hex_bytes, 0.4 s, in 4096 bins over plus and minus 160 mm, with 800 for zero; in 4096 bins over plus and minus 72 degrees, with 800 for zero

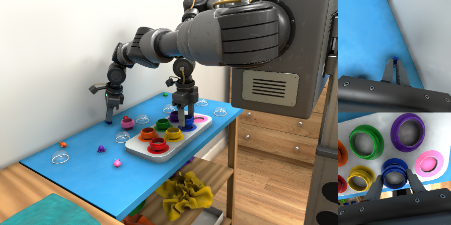R 42 419 922, 0 100 0, 57 -1 82, 55. L -285 443 1042, -32 94 10, -26 -18 95, 9. Base. Camera 475, -2 39 92, 100 6 0

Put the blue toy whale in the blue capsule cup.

8048038A07FF7FC8006558037FF8227FB802806FFC800800800
